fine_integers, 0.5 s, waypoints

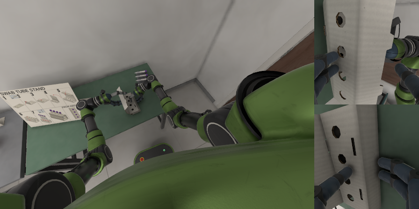R 568 -9 28, -4 49 -87, 8 -87 -49, 41, tips 0 -32 146, 12 26 146, -12 26 146. L 558 70 133, 8 -83 -55, 5 -55 83, 90, tips 0 55 146, 12 -53 147, -12 -53 147. Base. Camera 89 -22 832, 42 -16 -89, -36 -93 0
56801,-884,2755,-26256,-1193,270,4090,0,-3162,14609,1152,2644,14643,-1151,2632,14643,55788,7036,13252,21523,945,543,9023,0,5473,14559,1151,-5260,14676,-1152,-5260,14697,0,0,0

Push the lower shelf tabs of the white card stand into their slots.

56549,-6,2343,-27605,-1217,315,3028,0,-2100,14488,1151,2645,14645,-1151,2656,14644,55963,6017,13243,21426,950,522,9050,0,5499,14556,1151,-5249,14741,-1152,-5287,14610,7,-19,-4
